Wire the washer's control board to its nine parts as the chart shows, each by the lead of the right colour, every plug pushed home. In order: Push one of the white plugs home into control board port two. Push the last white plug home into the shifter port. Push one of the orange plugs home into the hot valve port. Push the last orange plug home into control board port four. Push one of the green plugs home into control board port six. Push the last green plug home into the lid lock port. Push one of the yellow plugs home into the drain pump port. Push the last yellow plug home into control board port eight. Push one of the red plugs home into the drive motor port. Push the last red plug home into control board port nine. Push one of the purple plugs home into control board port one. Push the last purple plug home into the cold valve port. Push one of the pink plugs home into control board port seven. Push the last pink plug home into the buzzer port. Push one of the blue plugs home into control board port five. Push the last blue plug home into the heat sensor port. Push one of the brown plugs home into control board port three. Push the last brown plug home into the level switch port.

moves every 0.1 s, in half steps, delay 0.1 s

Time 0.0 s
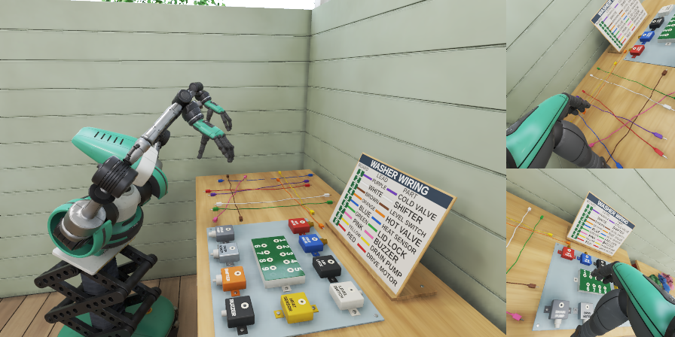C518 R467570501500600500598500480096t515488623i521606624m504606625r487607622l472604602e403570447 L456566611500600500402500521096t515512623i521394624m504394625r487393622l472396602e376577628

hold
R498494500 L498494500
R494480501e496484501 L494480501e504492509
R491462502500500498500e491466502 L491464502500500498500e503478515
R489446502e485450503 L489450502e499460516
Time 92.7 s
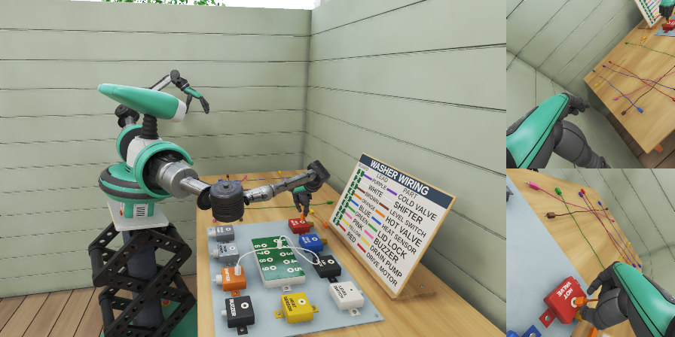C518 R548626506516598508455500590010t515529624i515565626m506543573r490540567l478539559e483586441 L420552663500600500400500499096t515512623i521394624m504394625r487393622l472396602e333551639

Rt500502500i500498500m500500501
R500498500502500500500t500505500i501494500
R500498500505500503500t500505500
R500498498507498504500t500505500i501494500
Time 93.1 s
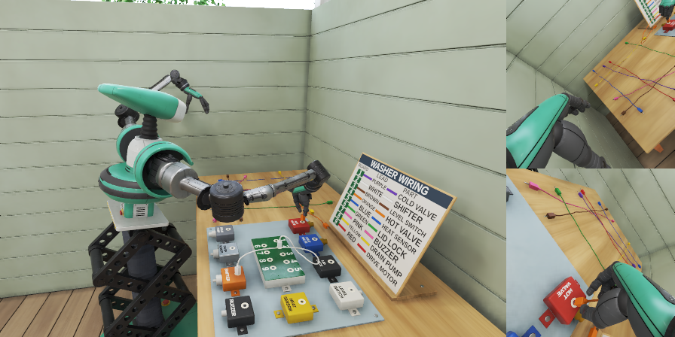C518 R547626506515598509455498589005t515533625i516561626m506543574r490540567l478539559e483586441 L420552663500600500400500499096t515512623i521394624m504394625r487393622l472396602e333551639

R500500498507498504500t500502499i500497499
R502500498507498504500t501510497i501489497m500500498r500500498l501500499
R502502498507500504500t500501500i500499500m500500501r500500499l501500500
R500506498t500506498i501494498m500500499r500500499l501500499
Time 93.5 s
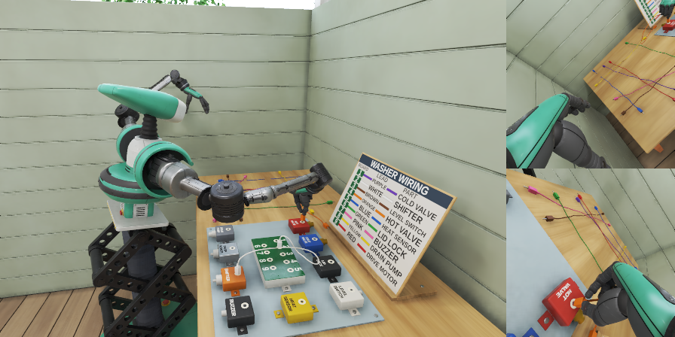C518 R548626506512598515455492589000t516539623i517553624m506543573r490540565l479539559e483586441 L420552663500600500400500499096t515512623i521394624m504394625r487393622l472396602e333551639

R500510500502500500500t500504499i501496499m500500497r500500497l500500498
R500514500t500503499i500496499
R500518500t500500501i500499500m500500497l500500497
R500526498t500501500m500500497r500500497
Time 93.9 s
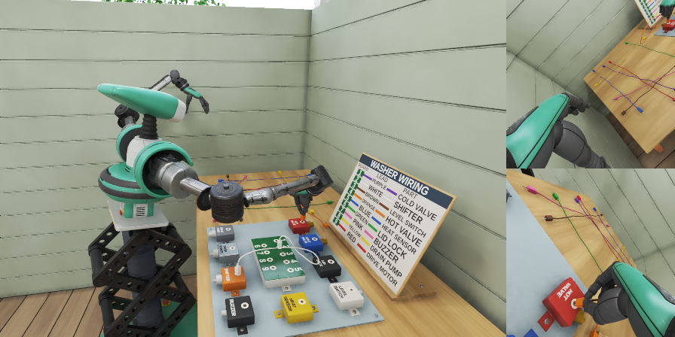C518 R548627506512598516455491589000t515541623i517553624m506544570r490540563l479539557e483587441 L420552663500600500400500499096t515512623i521394624m504394625r487393622l472396602e333551639

R502536498m500500497l500501498
R504540499t501500500m500500497l500501498
R506538499t501499501r499501498
R506536499
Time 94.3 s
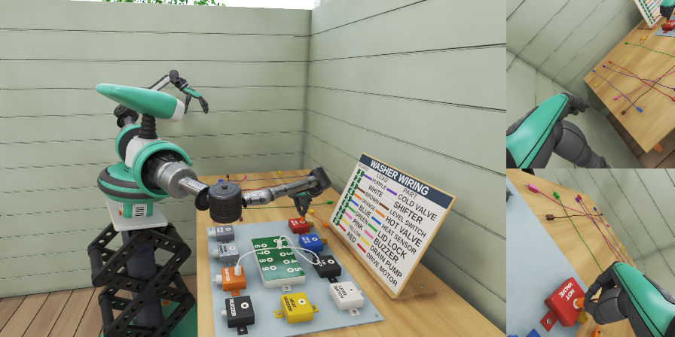C518 R547629505513598516455491589000t515541622i517554624m506544567r490540560l479540554e482587441 L419552663500600500400500499096t515512623i521394624m504394625r487393622l472396602e333552639

Rt501500500i500497499
Rr500501499
hold
Rt501501500i501496499
Rt501502500m500501499l500500499
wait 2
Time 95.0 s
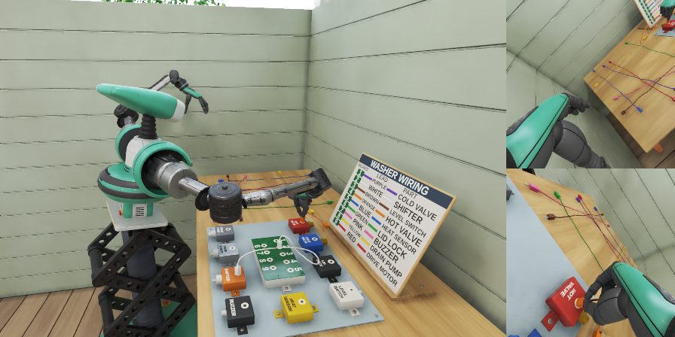C518 R547629505513598517455491589000t515541622i517553624m506544566r490542559l478540553e482587441 L419552663500600500400500499096t515512623i521394624m504394625r487393622l472396602e333552639

Rt500503500i500495499
Rt501504499i501494498m500500499r500501499l501501499
Rt501503499m500500498r500501498
Rt501502500i501496499 Li499500500m500510500r500504501
Li497500500m500534493r500524499l501512505
Rt500504499i500495498 Li495500500m501555471r501558481l504543504
Li495500500m502550457r502560455l507563481
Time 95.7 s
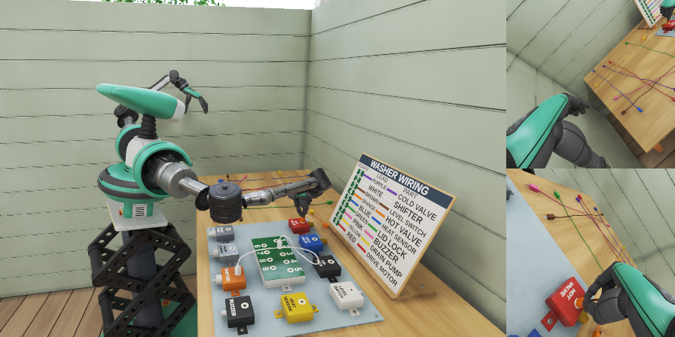C518 R547629505513598517455491589000t515541623i517553625m506545564r490543557l479541552e482587441 L419552663500600500400500499092t515512623i519394624m504416623r487408622l472402605e333552639

Lm502529461r503540449l506551456
Lm501509478l503524456
Ri501494498m500500499r500501499l500500499 Lm501502492
Lm500500494l500500494
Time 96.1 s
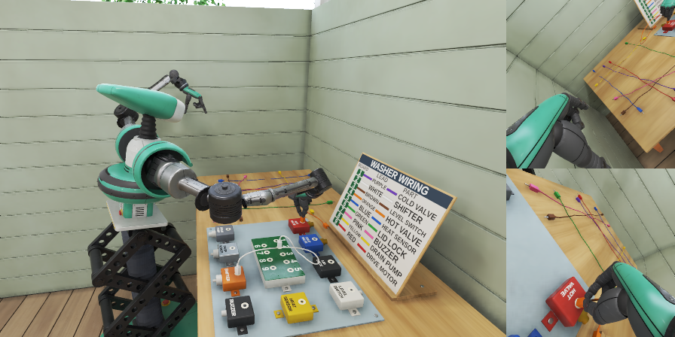C518 R547629505513598517455491589000t515541622i516553625m506545564r490543557l479541552e482587441 L419552663500600500400500499072t515512623i515395624m506456579r490460570l479462565e333552639

Rt501503500 Lr500499496l500499496
Rt501502500i501496499
Rt500501500i500497499m500500501r500499501l500500501 Lr500500498l501500498
R506530501t500499501i500498500m500500502r500499502l500500502 Ll501500500
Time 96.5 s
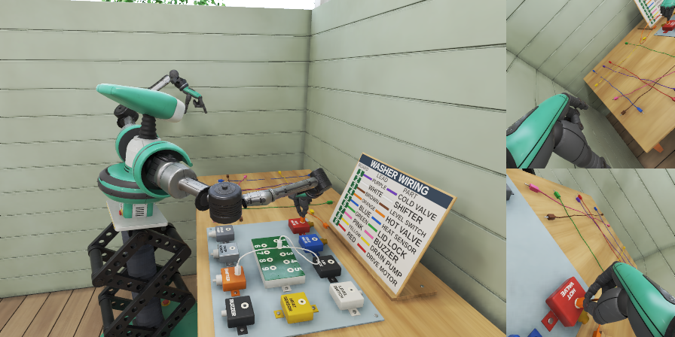C518 R547629505513598516455491589000t515541623i517554625m506545564r490543557l478541551e482587441 L419552663500600500400500499072t515512623i515395624m506456574r490460566l478461560e333551639

R504524501
R502510500496500501500t501494501i500503500m500500502r500498503l501499503
R502496500494500501500t500488502i499511501m500498505r500499504l500499503
R500490502492498498500t500485502i498514501m500499504r500498506l501498506
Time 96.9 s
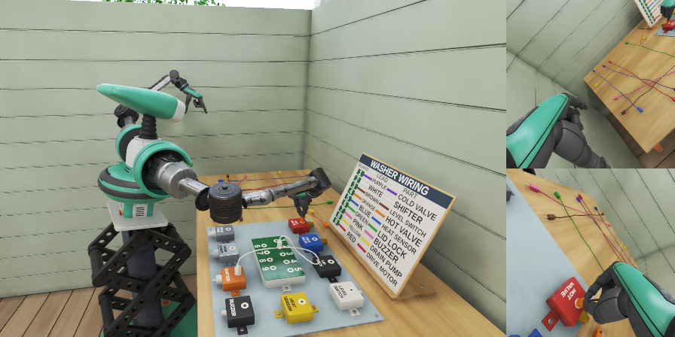C518 R547629505513598514455493589000t515538623i516556625m506544567r490541560l479540554e482587440 L420552663500600500400500499072t515512623i515395624m506456574r490460567l479461560e333552639

R496478501493500496500t499486501i498514500r500499505l500499504
R490460498495500497500t500493500i499507500m500500502r500499504l501499504
R491438496495502497500i500502500m500500502
R494414501494508499500m500500502l500500501
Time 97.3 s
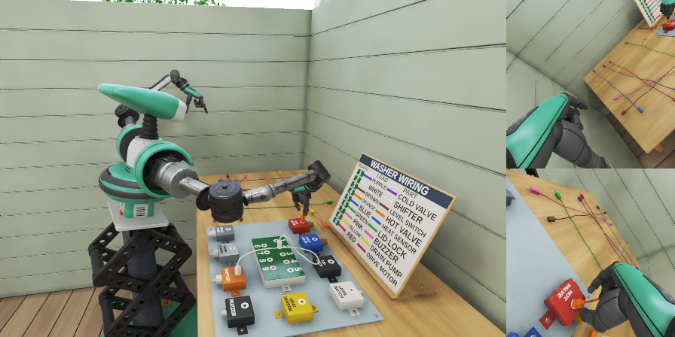C518 R546621505515598510454498589016t515525624i515569625m506543571r490540566l479539559e482585440 L420552663500600500400500499072t515512623i515395624m506456574r490460567l479461560e333551639

R500396510491518502500m500500502
R508384520494528507500m500500502
R513380525496538511500m500500502e529472537
R511378525497544514500m500500502
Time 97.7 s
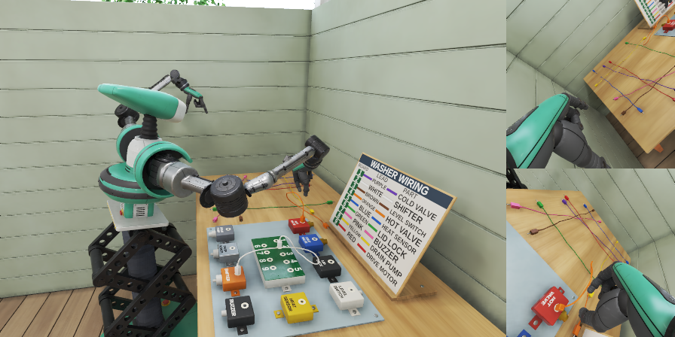C518 R547599507512599503471500596016t515525624i515568626m507543573r490540566l479539560e486581444 L420552663500600500400500499072t515512623i515395624m506456574r490460567l479461560e333551639

R502380519498548512500
R481386504498550510500
R459390490498550508500
R438396475500548508500
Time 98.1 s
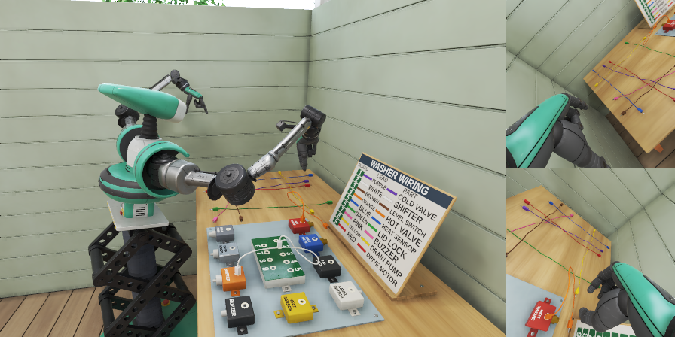C518 R544575509505600498505501600016t515525624i515568626m507543574r490540566l478539560e488575447 L421552663500600500400500499072t515512623i515395624m506456574r490460567l479461560e333551639

R429402469503548507500
R429410469503546507500
R436420473501540506500
R453442480501528506500
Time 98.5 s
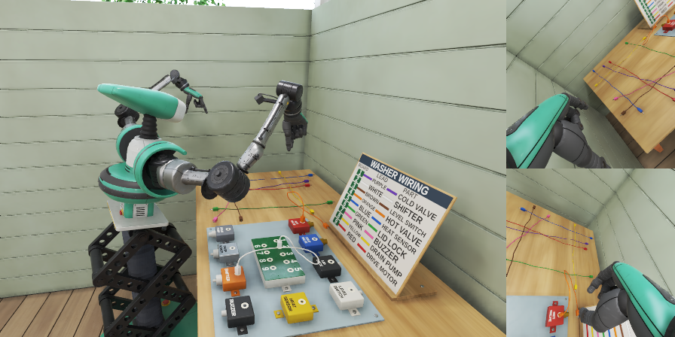C518 R530557502501600499536501593016t515525624i515568626m507543574r490540566l479539560e484571442 L420552663500600500400500499072t515512623i515395624m506456574r490460567l479461560e333551639

R470462488499518504500
R487484493500508502500
R496494497
hold
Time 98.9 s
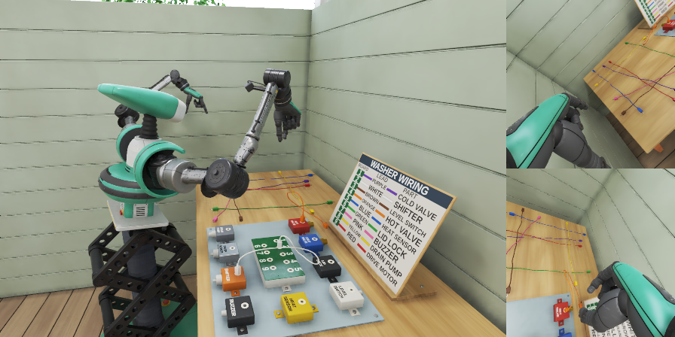C518 R526552501499600499544501590016t515525624i515568626m507543574r490540566l479539560e483570442 L420552663500600500400500499072t515512623i515395624m506456574r490460567l479461560e333551639

hold
hold
B500500499
B500498493
B500494482
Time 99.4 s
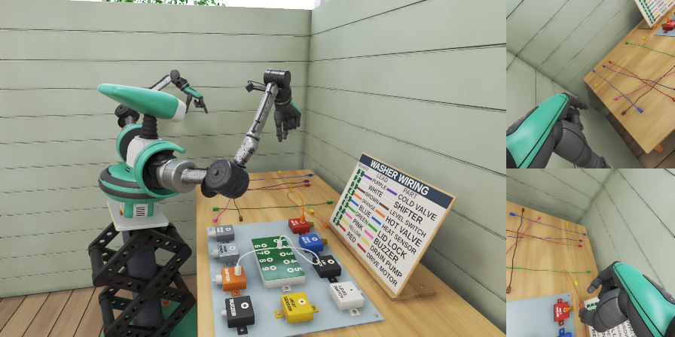C518 R526552500499600499544502590016t515525624i515568626m507543574r490540566l479539560e483570441 L421552663500600500400500500072t515512623i515395624m506456574r490460567l479461560e334551639

B499490468
B498487456
B498484445
B498481435
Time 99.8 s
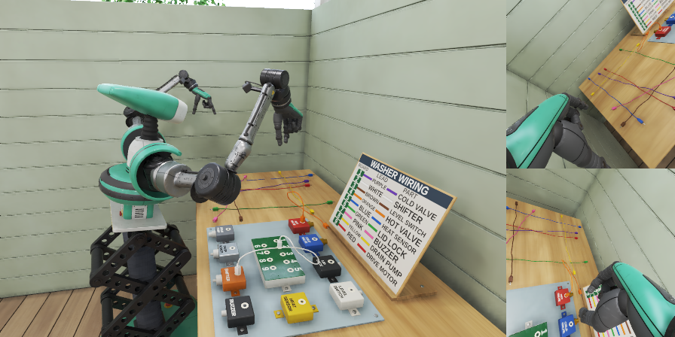C518 R524552479499600499554502584016t515525624i515568626m507543574r490540566l479539560e475570426 L439552653500600500401500511072t515512623i515395624m506456574r490460567l479461560e350551640

B497479427
B497477421
B497476418
B497475417
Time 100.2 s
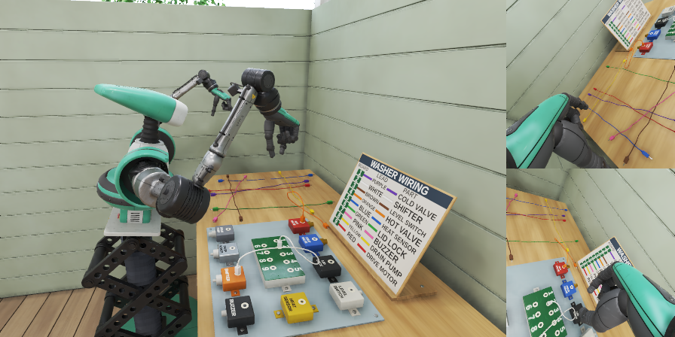C518 R515552442499600499571502571016t515525624i515568626m507543574r490540566l479539560e455570401 L468552630500600500405500532072t515512623i515395624m506456574r490460567l479461560e378551636

B496476418
B497477421
B497478426
B498480434
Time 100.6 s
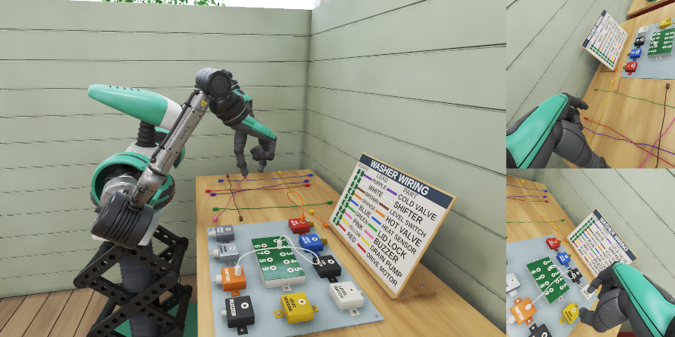C518 R496552406499600500584501554016t515525624i515568626m507543574r490540566l479539560e429570379 L493552600500600500415500552072t515512623i515395624m506456574r490460567l479461560e406551626

B498483444
B499487455
B499490467
B500495480
